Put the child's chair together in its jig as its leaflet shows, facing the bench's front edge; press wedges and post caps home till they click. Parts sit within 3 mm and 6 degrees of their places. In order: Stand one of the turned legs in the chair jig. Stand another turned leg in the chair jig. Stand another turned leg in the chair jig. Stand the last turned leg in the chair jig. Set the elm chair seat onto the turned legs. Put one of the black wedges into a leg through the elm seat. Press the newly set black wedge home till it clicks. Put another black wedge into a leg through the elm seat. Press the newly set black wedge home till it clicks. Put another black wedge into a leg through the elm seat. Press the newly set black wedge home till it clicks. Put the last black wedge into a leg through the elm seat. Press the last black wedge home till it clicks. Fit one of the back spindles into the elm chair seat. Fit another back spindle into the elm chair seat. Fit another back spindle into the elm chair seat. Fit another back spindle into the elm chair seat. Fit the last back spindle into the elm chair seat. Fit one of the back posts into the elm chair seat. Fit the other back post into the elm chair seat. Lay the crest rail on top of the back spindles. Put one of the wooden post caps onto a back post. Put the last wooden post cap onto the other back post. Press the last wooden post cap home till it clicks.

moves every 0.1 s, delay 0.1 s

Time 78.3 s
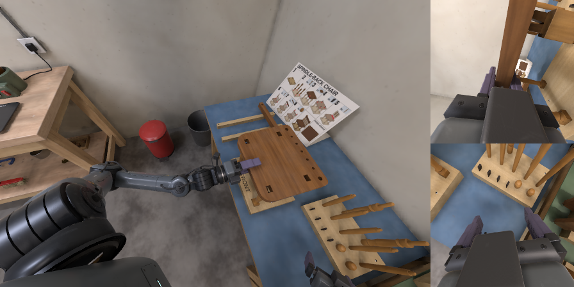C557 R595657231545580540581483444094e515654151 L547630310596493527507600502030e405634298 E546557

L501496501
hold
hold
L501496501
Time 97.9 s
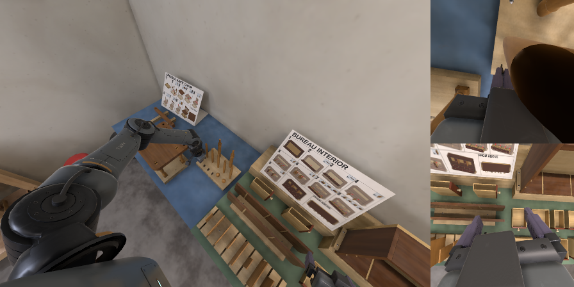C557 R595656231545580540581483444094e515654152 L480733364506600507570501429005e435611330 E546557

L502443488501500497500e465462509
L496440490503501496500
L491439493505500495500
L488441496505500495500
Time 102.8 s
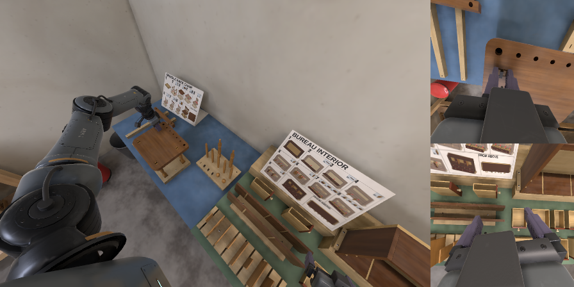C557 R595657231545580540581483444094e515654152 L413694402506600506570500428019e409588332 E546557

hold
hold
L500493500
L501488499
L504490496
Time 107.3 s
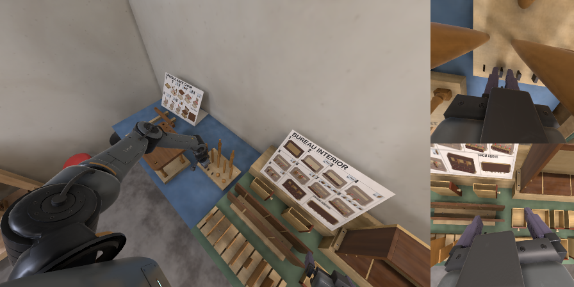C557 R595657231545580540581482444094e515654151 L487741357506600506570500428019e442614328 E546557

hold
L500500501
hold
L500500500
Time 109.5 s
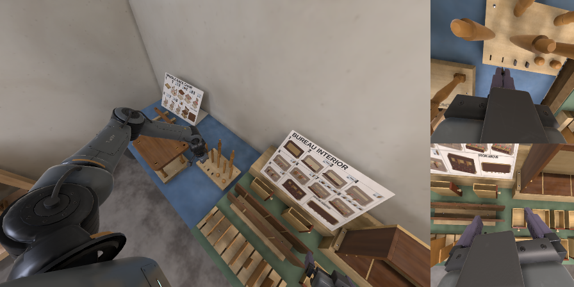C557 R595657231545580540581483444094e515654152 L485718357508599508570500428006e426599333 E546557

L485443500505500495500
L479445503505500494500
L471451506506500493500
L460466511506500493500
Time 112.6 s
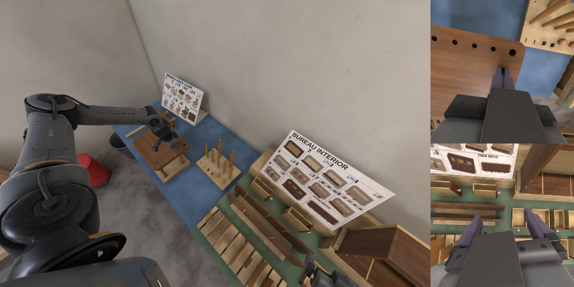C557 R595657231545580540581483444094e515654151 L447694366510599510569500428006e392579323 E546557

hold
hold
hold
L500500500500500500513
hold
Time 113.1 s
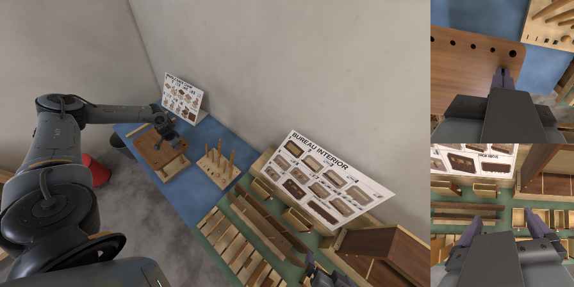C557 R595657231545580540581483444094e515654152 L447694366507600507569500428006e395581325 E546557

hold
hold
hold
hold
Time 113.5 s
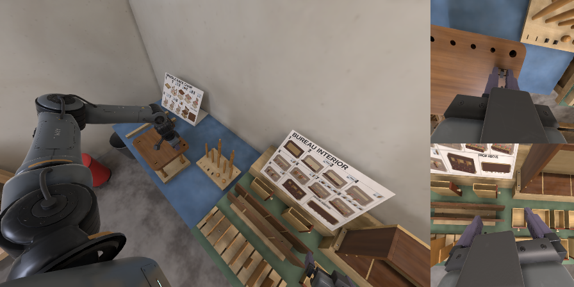C557 R595657231545580540581483444094e515654152 L447694366507600507569500428019e395581325 E546557

hold
hold
L501493500
L501487499
L505490496
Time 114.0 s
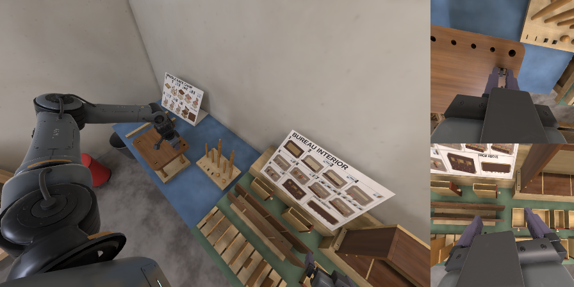C557 R595657231545580540581483444094e515654152 L448692366507600507569500428019e395580325 E546557

L508498492
L507503494
L502506497
L500507498
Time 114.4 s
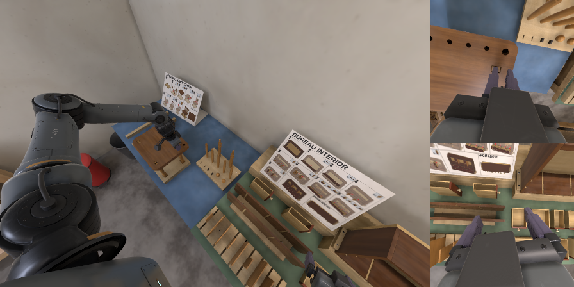C557 R595657231545580540581483444094e515654152 L450692364507600507569500428019e395580325 E546557

L500508497
L500511497
L500513496
L500513495499500500500
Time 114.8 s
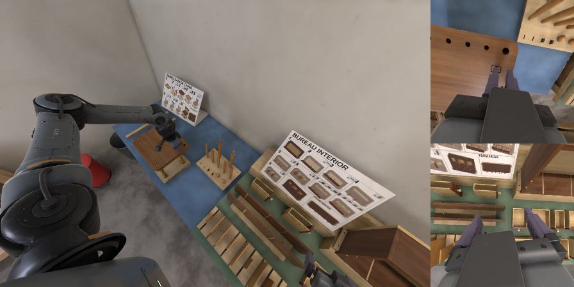C557 R595657232545580540581483444094e515654151 L450692364506599508569501428019e395580325 E546557

L500512496
L500505497
L500498499
L501496501
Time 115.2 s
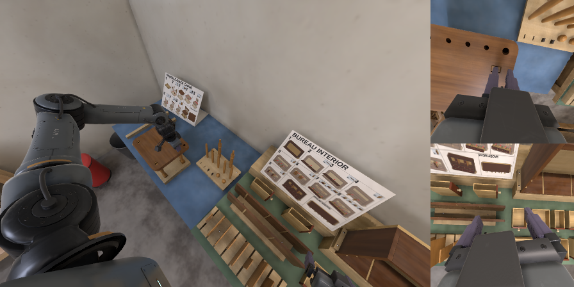C557 R595657231545580540581483444094e515654151 L450692363506600507569501428019e395580325 E546557

hold
hold
hold
L508493496
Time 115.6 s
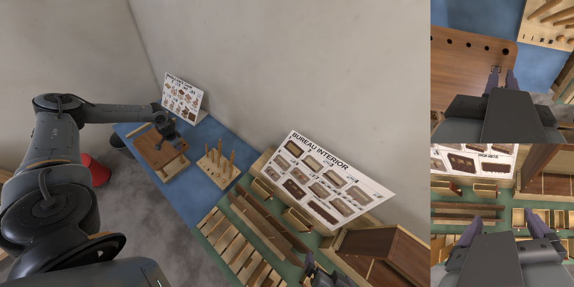C557 R595656231545580540581483444094e515654152 L450691364506600507569500428019e395580325 E546557

L519486491e505496504
L536487483
L550492477
L555500474
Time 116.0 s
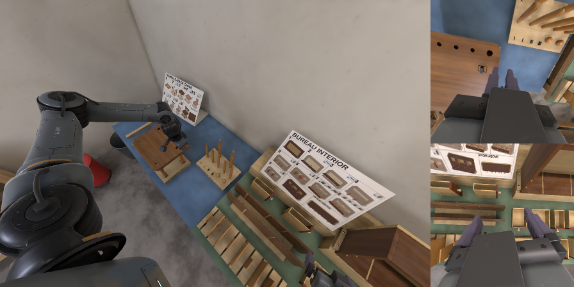C557 R595657231545580540581483444094e515654151 L461687358507600507569500428019e397580327 E546557

L555510476
L547528482499499500500
L538544489e544524510
L527555495
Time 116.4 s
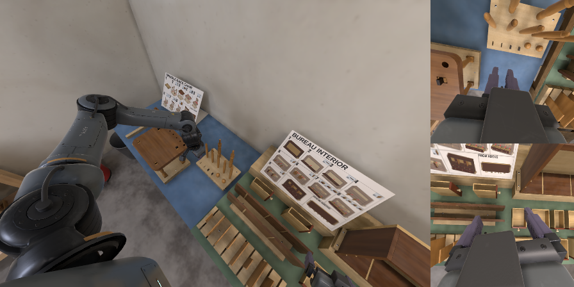C557 R595657231545580540581482444094e515654151 L484695350506600506570500429019e414587333 E546557

L520559501
L514562502
L511561503
L506557503e532531489
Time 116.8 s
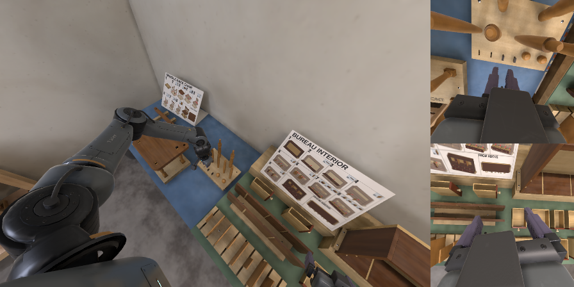C557 R595657231545580540581482444094e515654151 L492721349506600506570500429019e431601333 E546557

L503549503
L501536503
L499524501
L498512502
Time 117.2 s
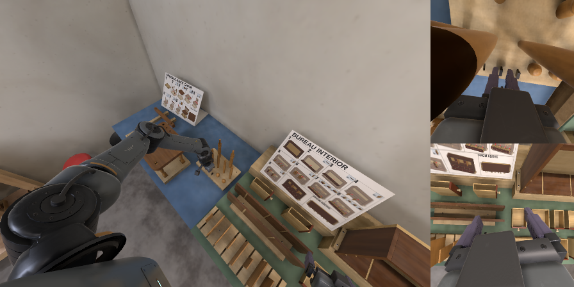C557 R595657231545580539581482444094e515654151 L494740350506600506570500429019e443614328 E546557

L499503501
hold
hold
hold
L500500501500500500488
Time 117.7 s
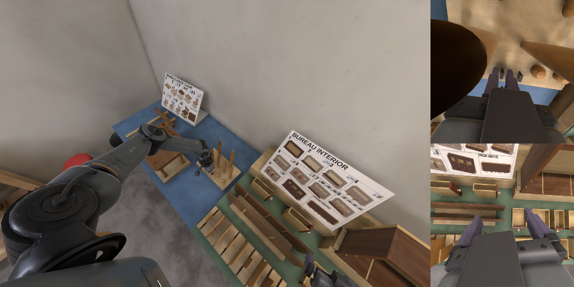C557 R595657231545580540581483444094e515654151 L494742350507600506570500429019e444616327 E546557

L499499501
hold
hold
hold
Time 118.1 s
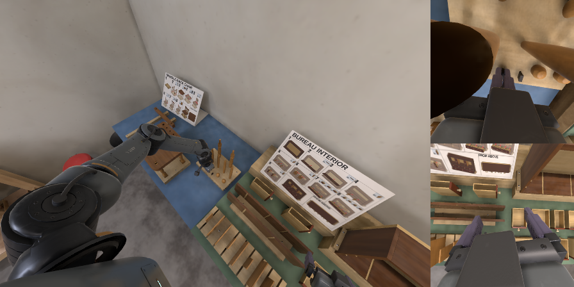C557 R595657231545580540581483444094e515654151 L493742351507600506570500429006e444615327 E546557

hold
L500500500500500500497
hold
hold
L500487500500500500507
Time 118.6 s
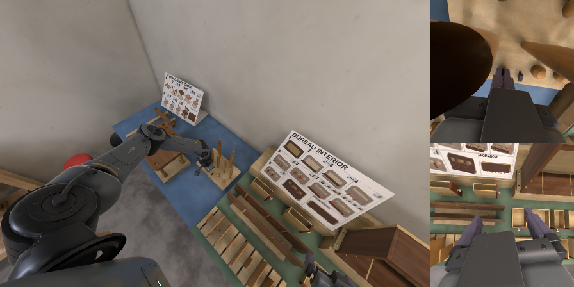C557 R595657231545580540581483444094e515654151 L493742351507600506570500429005e444615327 E546557

L500473499
L497458499
L493448496500500500500e471466515
L487444493502500498500
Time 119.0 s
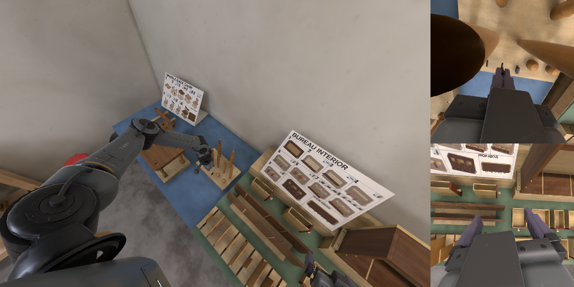C557 R595657231545580540581483444094e515654152 L493731350507600506570500429006e437609331 E546557

L481445490503500497500
L476446487504500496500
L475447488504500495500
L470449490504500495500
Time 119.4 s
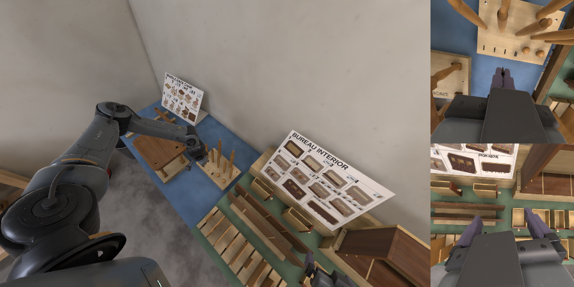C557 R595657231545580540581483444094e515654152 L486706346511599511570500429006e417593333 E546557

L465453494504500495500
L457463501504500496500
L450475510503500497500
L445487517502500497500
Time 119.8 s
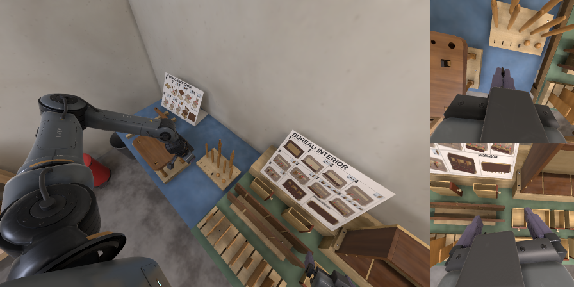C557 R595657231545580540581483444094e514654152 L470686344518597518570500429006e394579325 E546557

L444496522502500497500
L444500524502500498500e472482473
L444501524502500499500
L444501524502500498500
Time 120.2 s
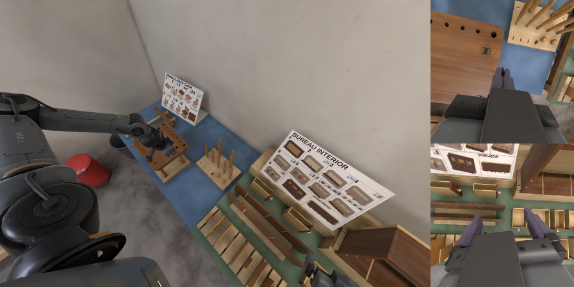C557 R595657231545580540581483444094e515654152 L446682352522595521570500429006e378569312 E546557

L444502524
L444501524502500498500
L445501524
L444501524502500499500e496498494
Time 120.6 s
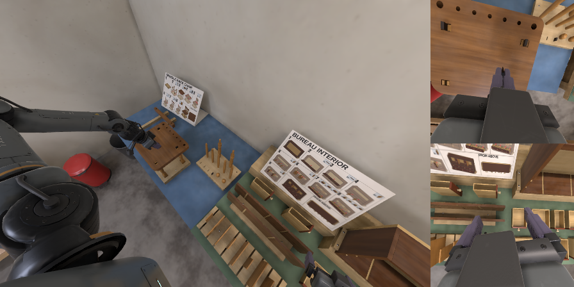C557 R595657231545580540581483444094e515654152 L421683363524594523570499428006e373564304 E546557

L445501524502500499500e497502496
L450502522502500498500
L458504519
L471507514
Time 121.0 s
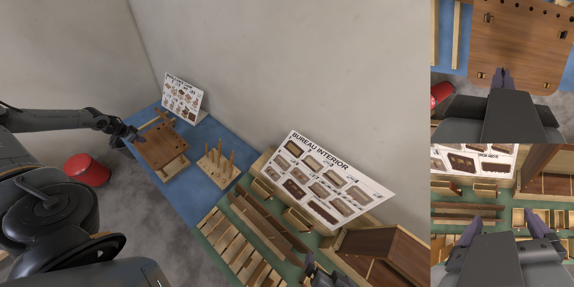C557 R595657231545580540581483444094e515654152 L397683373527593525570499428006e372564303 E546557

L484510510
L492511506
L495508504
L498504502
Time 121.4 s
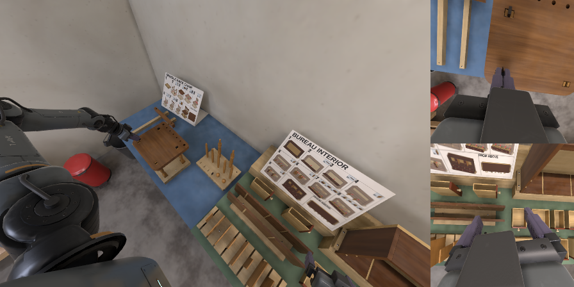C557 R595657231545580540581483444094e515654152 L388687378527593526569499428006e374567306 E546557

hold
hold
hold
hold
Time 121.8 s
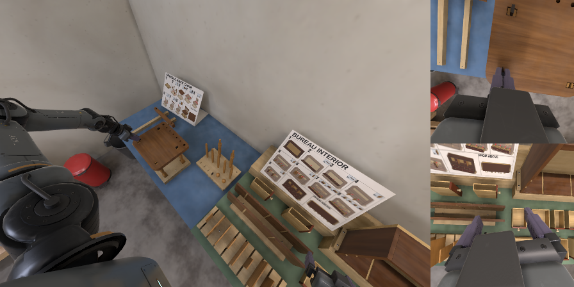C557 R595657231545580540581483444094e515654152 L388688378527593526570500428006e375568307 E546557

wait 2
L496503497505500495500
L493505495509500490500
L494506494507500492500
L497505496
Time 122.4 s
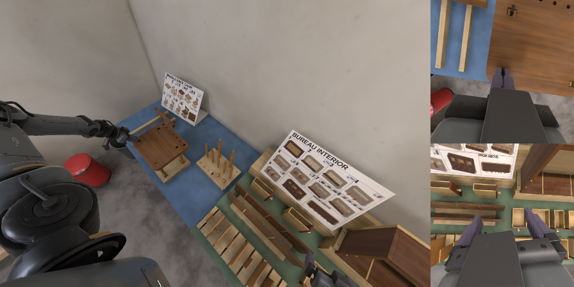C557 R595657231545580540581483444094e515654152 L386690377534588533570499428006e374568306 E546557

L498503498500499500500
L497502498498499503500
L498503498494500507500
L501503501489500511500
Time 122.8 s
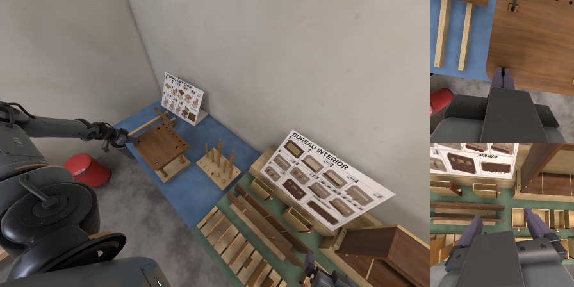C557 R595657231545580540581483444094e515654152 L385691376533589532570500429006e374569306 E546557

L502505502487500514500
L502505502486500515500
L502505502487500513500
L502506502490500510500
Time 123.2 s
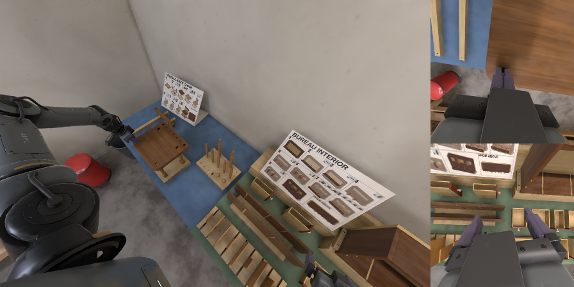C557 R595657231545580540581483444094e515654152 L386693377514598514570500429006e378570311 E546557

L502504501494500506500
L501501500
hold
hold
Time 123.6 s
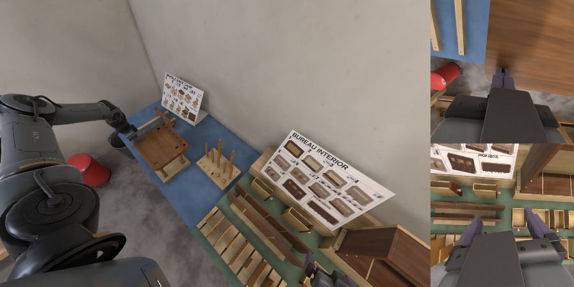C557 R595657231545580540581483444094e515654152 L386694377507600506570500429006e383574316 E546557

L500500500500500500513
hold
hold
hold
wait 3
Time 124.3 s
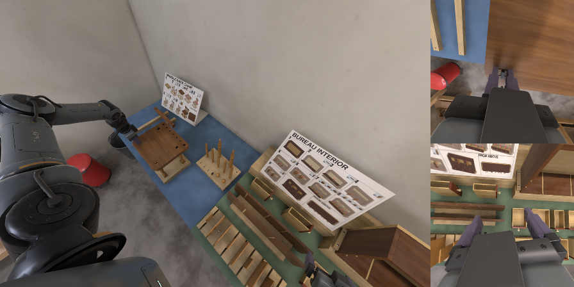C557 R595657231545580540581483444094e515654152 L386694377507600506570500429019e383574316 E546557

hold
L501493500
L502487499
L505490495
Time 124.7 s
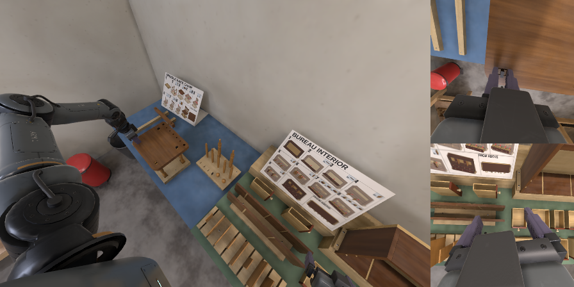C557 R595657231545580540581483444094e515654152 L387692377507600506570500429019e382573316 E546557

L507497491
L506503493
L502506497
L501508499
